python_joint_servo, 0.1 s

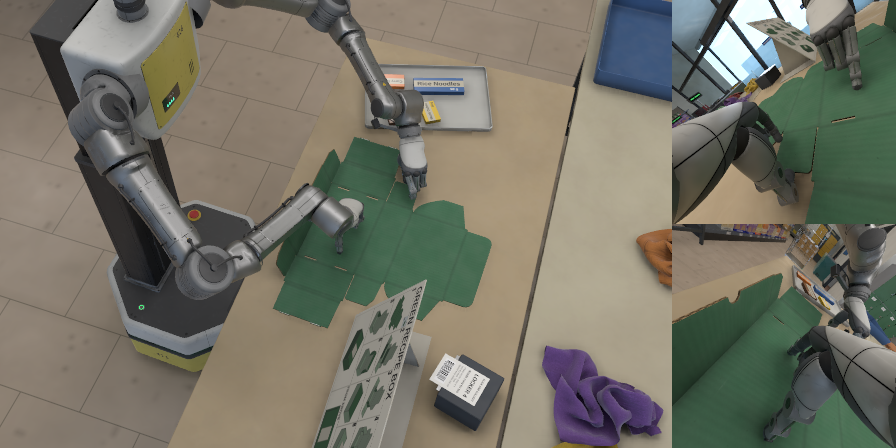R joints 49 36 -72 99 69 -46 -24, 555 -15 12, 5 -1 -100, 1 100 -1, 77, tips 9 -12 132, 16 115 133, 6 47 80, -10 44 71. L joints 40 46 -58 87 83 -29 -30, 671 170 10, 13 -21 -97, -50 83 -24, 29, tips 15 -19 122, 16 -83 124, 7 -47 80, -11 -43 72. Torso joints 802. Base. Camera 905 -1062 1713, -19 52 -83, 94 35 1
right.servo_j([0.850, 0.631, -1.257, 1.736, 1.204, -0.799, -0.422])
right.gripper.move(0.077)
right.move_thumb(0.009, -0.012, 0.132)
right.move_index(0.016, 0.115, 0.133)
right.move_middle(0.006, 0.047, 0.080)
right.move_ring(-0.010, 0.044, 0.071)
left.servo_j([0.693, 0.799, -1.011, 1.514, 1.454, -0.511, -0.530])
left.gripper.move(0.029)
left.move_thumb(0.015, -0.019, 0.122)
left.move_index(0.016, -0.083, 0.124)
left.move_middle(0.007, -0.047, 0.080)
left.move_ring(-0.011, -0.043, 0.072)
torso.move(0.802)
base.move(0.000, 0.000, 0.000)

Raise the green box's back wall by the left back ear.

right.servo_j([0.843, 0.614, -1.272, 1.698, 1.221, -0.794, -0.453])
right.gripper.move(0.062)
right.move_thumb(0.010, -0.006, 0.133)
right.move_index(0.020, 0.115, 0.133)
left.servo_j([0.706, 0.794, -1.034, 1.513, 1.444, -0.495, -0.508])
left.gripper.move(0.030)
left.move_thumb(0.014, -0.019, 0.122)
left.move_middle(0.006, -0.047, 0.080)
left.move_ring(-0.011, -0.043, 0.071)
torso.move(0.800)
